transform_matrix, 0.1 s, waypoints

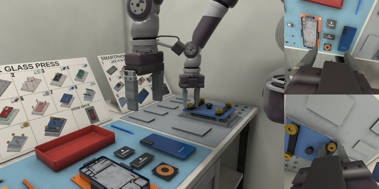R 436 -51 61, 1 0 -100, 77 64 1, 36. L 369 308 175, 1 0 -100, 2 -100 0, 88. Base. Camera 38 686 322, 65 -72 -25, -75 -66 -4
right matrix: -0.643 0.766 0.006 0.436 0.766 0.643 0.004 -0.051 -0.001 0.007 -1.000 0.061; gripper: 0.036
left matrix: 1.000 0.019 0.010 0.369 0.019 -1.000 -0.001 0.308 0.010 0.001 -1.000 0.175; gripper: 0.088
base: 0.000 0.000 0.000

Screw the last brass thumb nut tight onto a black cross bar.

right matrix: -0.969 0.246 0.011 0.436 0.246 0.969 0.005 -0.051 -0.009 0.007 -1.000 0.061
left matrix: 1.000 0.017 0.009 0.369 0.017 -1.000 -0.002 0.307 0.009 0.002 -1.000 0.174
